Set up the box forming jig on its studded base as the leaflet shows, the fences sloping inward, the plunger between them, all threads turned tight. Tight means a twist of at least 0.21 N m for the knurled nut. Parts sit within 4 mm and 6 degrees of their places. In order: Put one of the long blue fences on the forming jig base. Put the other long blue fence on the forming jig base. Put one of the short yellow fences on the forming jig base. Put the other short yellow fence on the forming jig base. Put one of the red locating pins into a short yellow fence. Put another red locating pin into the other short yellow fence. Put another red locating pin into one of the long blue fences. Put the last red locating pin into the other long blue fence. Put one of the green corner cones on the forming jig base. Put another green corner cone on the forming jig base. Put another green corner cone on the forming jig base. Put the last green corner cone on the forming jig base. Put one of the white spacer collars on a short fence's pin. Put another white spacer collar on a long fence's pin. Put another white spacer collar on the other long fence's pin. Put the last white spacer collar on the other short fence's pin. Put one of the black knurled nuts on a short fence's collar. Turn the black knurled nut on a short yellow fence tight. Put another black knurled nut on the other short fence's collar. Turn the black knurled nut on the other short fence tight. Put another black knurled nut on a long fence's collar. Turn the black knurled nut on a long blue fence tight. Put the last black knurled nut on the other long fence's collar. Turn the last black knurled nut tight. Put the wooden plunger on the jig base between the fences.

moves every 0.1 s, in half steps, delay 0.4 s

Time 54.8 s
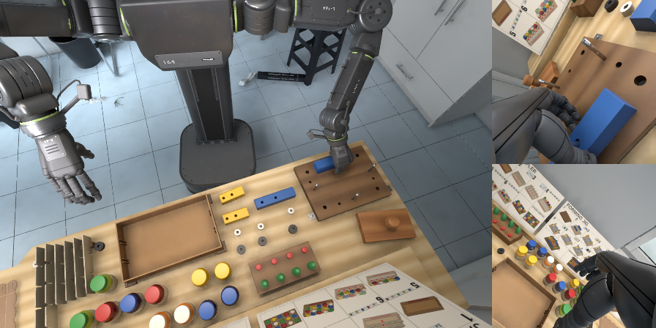C564 R424621305500600500534500406081t513490603i518589604m503590605r489590602l476588586e355578372 L583710353520597515474491596037t512498604i519441604m506455607r491464547l482465543e589619424

hold
L499500504
L500500506
L497498505
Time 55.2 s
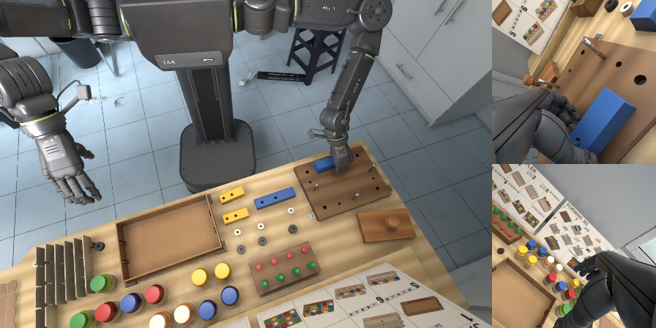C564 R424621304500600500534500406081t513490603i518589604m503590605r489590602l476588586e355578372 L583710353520597515474491596037t514497604i519441604m506455607r491464547l482465543e589619425

L499496504
L501496504
L501500502t499478499
hold
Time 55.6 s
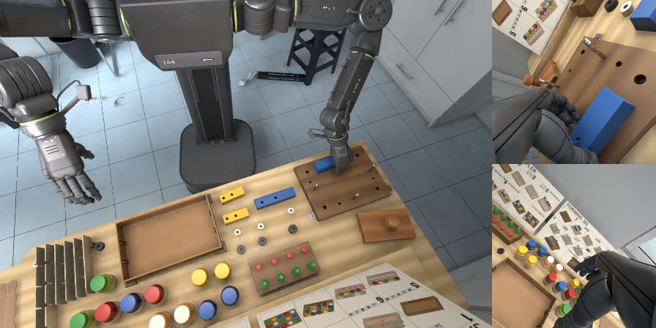C564 R424621304500600500534500406081t513490603i518589604m503590605r489590602l476588586e355578372 L583710353520597515474491596036t514497604i519441604m506454607r491464547l482465543e589619425

L498502501t496479498
L501504502
L499502502
L500500500
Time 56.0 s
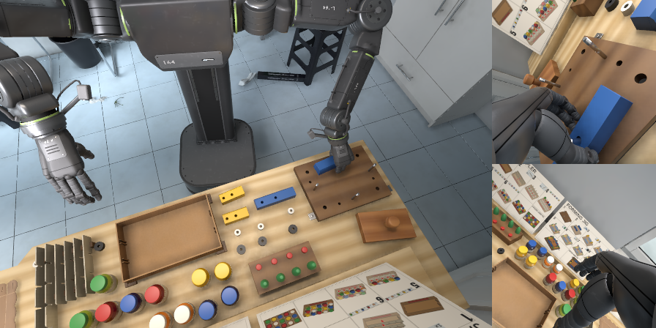C564 R424621305500600500534500406081t513490603i518589604m503590605r489590602l476588586e355578372 L583710354520597515474490596036t516496605i519441604m506454607r491464547l482465543e589618425

L502498501
hold
L504496499
hold
L501498498t496477498m497520487
